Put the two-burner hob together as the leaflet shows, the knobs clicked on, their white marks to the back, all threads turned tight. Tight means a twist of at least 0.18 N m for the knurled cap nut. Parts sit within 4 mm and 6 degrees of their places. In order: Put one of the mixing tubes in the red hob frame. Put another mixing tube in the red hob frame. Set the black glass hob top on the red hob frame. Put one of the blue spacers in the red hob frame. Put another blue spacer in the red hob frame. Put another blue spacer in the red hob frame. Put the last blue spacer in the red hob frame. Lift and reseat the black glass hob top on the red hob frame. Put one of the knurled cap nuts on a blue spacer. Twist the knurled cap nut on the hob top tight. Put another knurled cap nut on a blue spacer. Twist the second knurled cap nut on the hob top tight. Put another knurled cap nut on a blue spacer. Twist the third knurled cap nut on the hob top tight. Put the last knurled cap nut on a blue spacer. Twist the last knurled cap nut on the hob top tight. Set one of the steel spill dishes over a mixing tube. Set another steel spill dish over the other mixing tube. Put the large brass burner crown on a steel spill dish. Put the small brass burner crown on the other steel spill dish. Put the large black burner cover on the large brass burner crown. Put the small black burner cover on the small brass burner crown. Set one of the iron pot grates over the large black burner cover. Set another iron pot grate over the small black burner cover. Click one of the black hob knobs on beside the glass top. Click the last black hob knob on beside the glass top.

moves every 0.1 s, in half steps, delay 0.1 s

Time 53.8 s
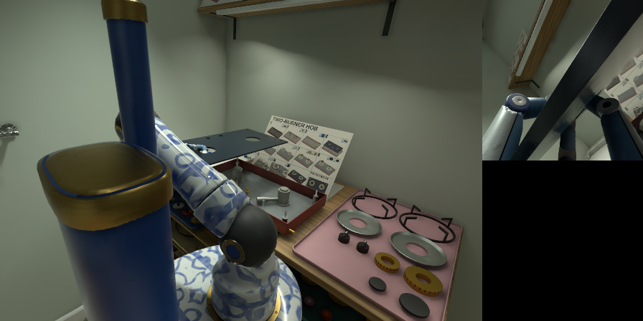C522 R472574452558443558540582540003t500502636i505513646m495513645e449537380

B499455500
B500461500
B500467500
B500474499
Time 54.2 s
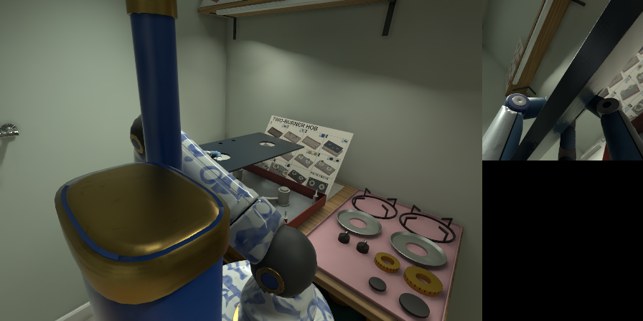C522 R485574439559443558540582540004t500502636i505513646m495513645e461537368

B500482500
B500490500
hold
hold
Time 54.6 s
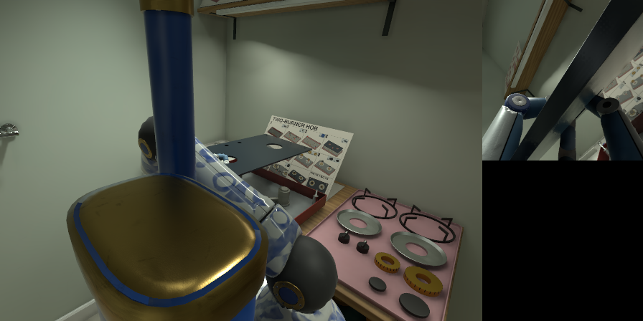C522 R488574436559443558540582540003t500502636i505513646m495513645e465537364

R509512504509498491500e490510497
R518532506506498495500e480520493
R521544508505498496500e476530495
R523546509505498496500t500503499i472474474m527474475e482530501
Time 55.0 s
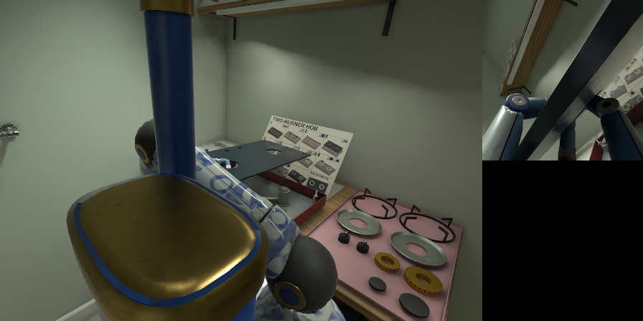C522 R491582437559448561537585537003t500502636i505512646m495513646e462540363

R519548509506498495500e483536507
R514550505e478548506
R506548502514500488500e478554506
R503540500e483552507
